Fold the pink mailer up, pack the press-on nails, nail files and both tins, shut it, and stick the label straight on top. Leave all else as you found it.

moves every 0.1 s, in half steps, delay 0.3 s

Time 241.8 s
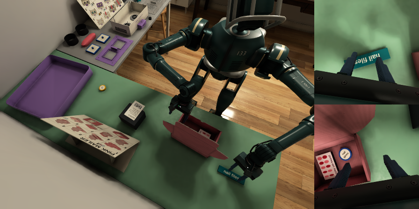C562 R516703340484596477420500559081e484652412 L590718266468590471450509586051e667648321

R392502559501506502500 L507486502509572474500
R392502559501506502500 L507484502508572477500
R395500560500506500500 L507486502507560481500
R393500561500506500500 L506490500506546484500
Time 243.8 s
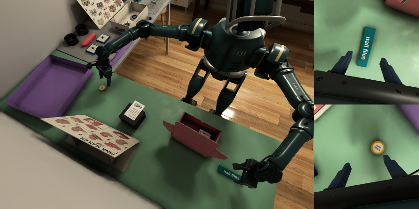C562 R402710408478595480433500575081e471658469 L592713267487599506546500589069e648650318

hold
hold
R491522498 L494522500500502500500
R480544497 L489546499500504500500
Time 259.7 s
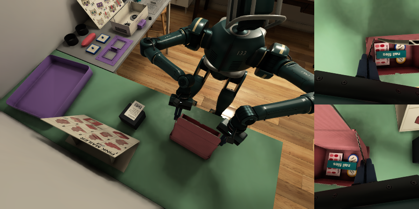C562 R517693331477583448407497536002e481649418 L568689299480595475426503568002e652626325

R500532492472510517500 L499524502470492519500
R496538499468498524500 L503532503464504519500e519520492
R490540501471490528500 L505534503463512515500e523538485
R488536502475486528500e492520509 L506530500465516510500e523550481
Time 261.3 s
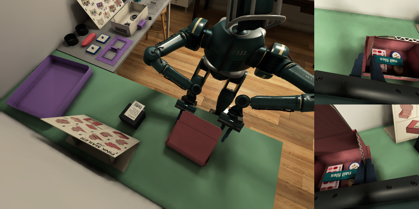C562 R519705328454541422414498550002e485657410 L572695304459564435417502555018e660632324

L537458483513530467540e545490526
L511446503515542454540
L500442513518548449540
L500440515520550448536
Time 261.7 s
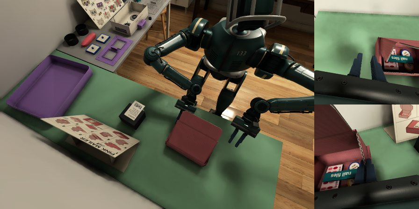C562 R519705328454542422414498550002e485657410 L585690297460570441422507562026e679637329

L501440516522552448500
L488444516519554451500
L465458510515554458500
L437476500509554466500
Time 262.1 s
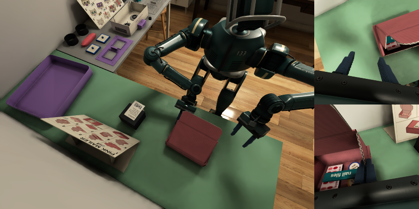C562 R519705328454541422414498550002e485657410 L585677300472589465456520588062e675628331

L408492492505558475500
L390502489503560480500
L384506489499558484500
L394506488500554487500
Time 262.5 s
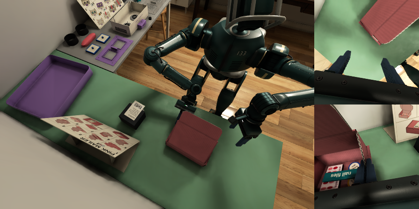C562 R519705328454542422414498550002e485657410 L576668301488598482502518598076e657620329

L416504490501544489500
L445502491498528494500
L475502495498512499500
hold
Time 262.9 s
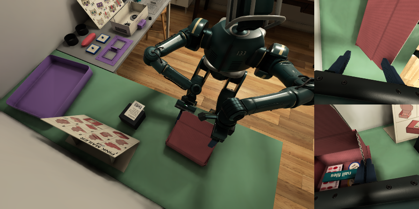C562 R519705328454542422414498550002e485657410 L552669299492599488544514589076e629623329

hold
hold
hold
hold
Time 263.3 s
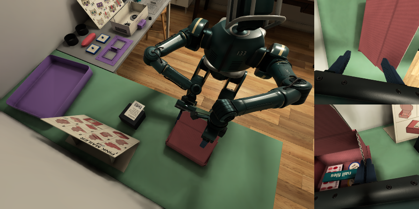C562 R519705328454542422414498550002e485657410 L547670299493599488552514584076e620625330

L499500498
L499500496
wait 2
L500502500
L501502502
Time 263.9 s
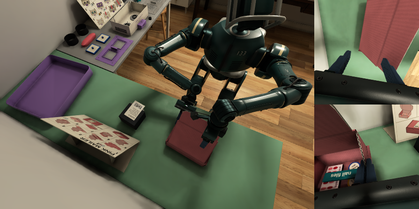C562 R519705328454542422414498550002e485657410 L547669298493599488552514584076e620625330

L507512510e514492498
L515524521502500499500
L518536526507500496500
L517546528512500492500
L513552523512500492500
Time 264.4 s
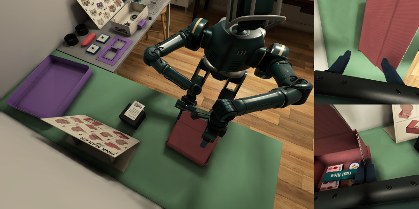C562 R519705328454542422414498550002e485657410 L548670300493599488552514584076e622624330

L508558514509500495488
L504558507
L502550501498500501477
L499540496488500508500
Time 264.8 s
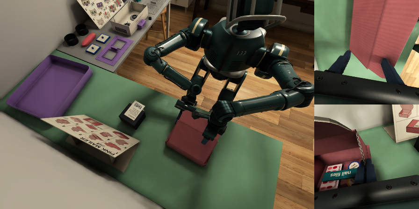C562 R518706328454542422414498550003e485657410 L552678305497600495553506585076e625626328

R502498501500498500500 L497534490477500513480
R504498501 L494524485468500518500
L492516481463500522479
L492516481461502524500e532482503
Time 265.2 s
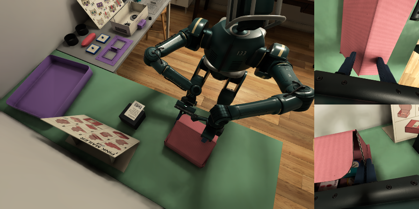C562 R518706328452542423415497552002e485657410 L552688307496600494553507585050e627629326

L492514481461502524490
L493510483466500520490
L493506483472500517490
L495506489484500509492
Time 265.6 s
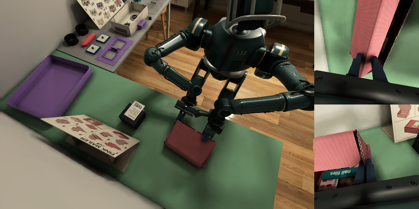C562 R518706328451542423415497552002e486657409 L551690304480593468549538579023e634626326

L498506492495500504494
hold
hold
hold
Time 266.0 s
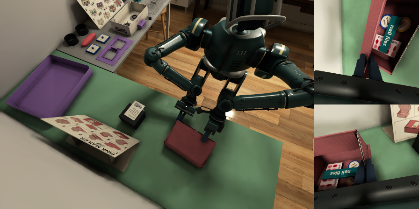C562 R518706328451542423415497552003e486657409 L549690302469581450543559569008e637624326

hold
L501508498501500498490
hold
hold
R502498501499496498511 L501508498502498499510
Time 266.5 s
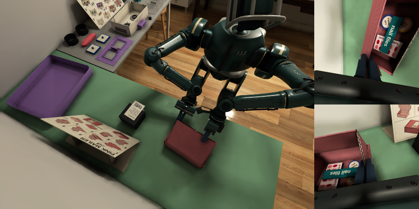C562 R518706328451542423415497552003e486657409 L549690302468580450543560568005e637624326

L501508498502498499509
R500498500
L499504498499500498500
R501502502
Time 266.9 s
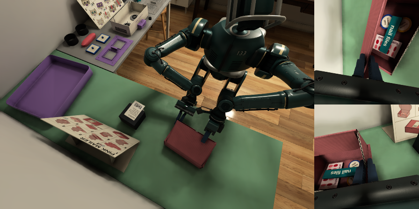C562 R518705328452542423414497552011e486657409 L549691302469581450542559569015e637624326

R508504519507500496500 L500506500501500498500
R515508537515500494500 L503506503503500497500
R519508542523500487500 L503506503
R516506541530500483500 L501504502502500499500
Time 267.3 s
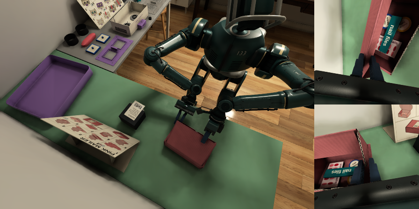C562 R518705329453543423414498551014e485657410 L549691302469581450543559568015e637624326

R482500545521500487500e475480541
R435494549511502495500e458482575 L501504502
R406484543516504489500e454476597 L507516508493500504500
R403476533527506479500e461468599 L511528517486500508500
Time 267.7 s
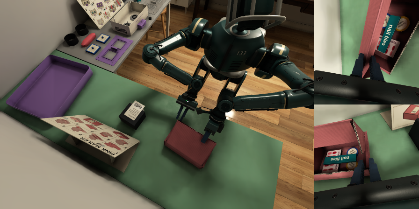C562 R522706338459560432414498550014e483655413 L550691302469582451543558569016e637624326

R437480519520504482500 L508524514490500507500
R479492506
L501504502
R499500498
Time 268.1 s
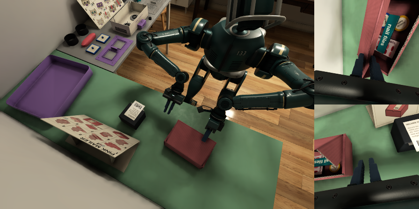C562 R503702346463573442415499553014e475650432 L551695305467577446541564565016e638625326

hold
L498504501500500500500
L499516504491506505500
L500534508483512511500e502516493
L503544512483510511500
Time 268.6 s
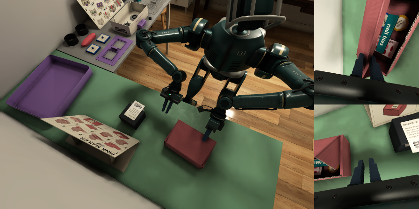C562 R502702347464574443415500553014e474649435 L552695305466576445540565565016e638625326

L503544512486504510520
L502528508492502507500
L501512504
hold
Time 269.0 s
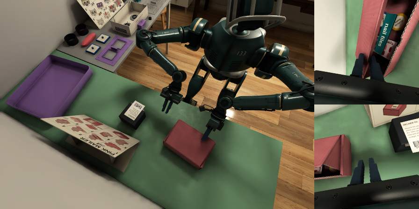C562 R502702347464574443415500553014e474649435 L552700306458568440539573556016e639628324

R498500501502500501521 L500502500501500498494
R492498507504492507500 L502510499519498486500
R483496513508484514500 L505514503536498473528
R468490526514470527500 L513514515543498468500
